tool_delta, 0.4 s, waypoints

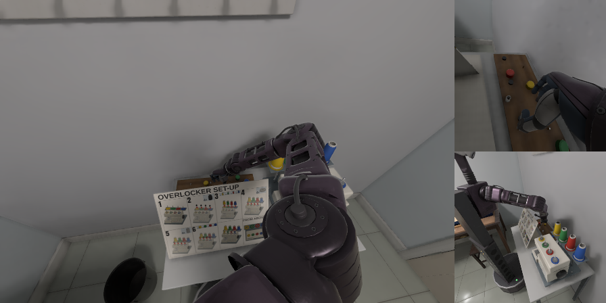R -46 657 402, -7 96 -28, -76 13 63, 23, tips 14 15 91, 13 64 91, 5 37 62, -9 34 55, -18 33 50. Base. Head -45 46. Camera 751, 0 72 69, 100 0 0

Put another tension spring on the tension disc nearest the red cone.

R519520541503501495501t500498500i500501500m500500500r500500499l499500499 B500500500 E501500
